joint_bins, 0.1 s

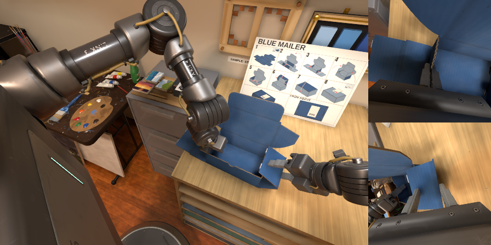R joints 93 35 -112 95 -35 14 -39, 575 -123 67, 8 59 -80, 26 -79 -56, 49. L joints 100 3 -126 110 -64 -24 36, 514 92 12, 41 7 -91, 32 -95 8, 2. Torso joints 764. Base. Camera 205 -134 584, 39 52 -76, 77 -63 -3

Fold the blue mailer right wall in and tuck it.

131 121 127 131 121 119 134 113 128 126 128 127 126 131 128 0 128 128 128 128
